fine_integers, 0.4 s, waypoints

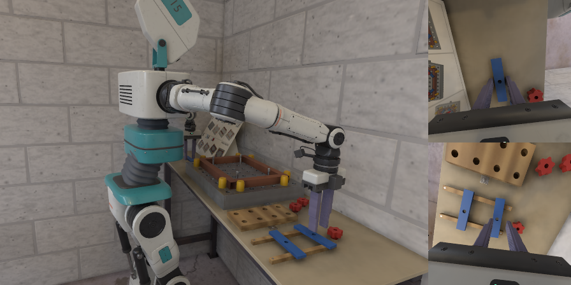R 303 -622 51, 0 1 -100, 100 -2 0, 37. L 398 351 13, -1 0 -100, -99 15 1, 37. Base. Camera -353 -1058 424, 54 82 -19, 84 -54 3
30253,-62176,5086,-22387,-21987,-98,3689,39836,35099,1269,20527,-23760,-105,3689,0,0,0

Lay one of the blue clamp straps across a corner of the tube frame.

30252,-62199,5116,-22387,-21987,-99,3689,39825,35116,1974,20527,-23754,-54,0,0,-2,-4
